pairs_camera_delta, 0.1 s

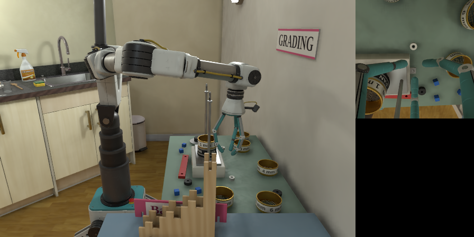R 194 121 996, -6 96 27, -51 21 -83, 33, tips 0 -23 199, 20 12 199, -20 12 199. Base. Camera 569, -2 -95 -33

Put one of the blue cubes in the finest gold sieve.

position x=-49 y=+36 z=-27 rotation rx=-0.3 ry=-2.0 rz=-1.1 grip=-11 thumb thumb_x=+0 thumb_y=+4 thumb_z=-1 index index_x=-3 index_y=-2 index_z=-1 middle middle_x=+3 middle_y=-2 middle_z=-1 | base forward=+0 left=+0 turn_left=+0.0
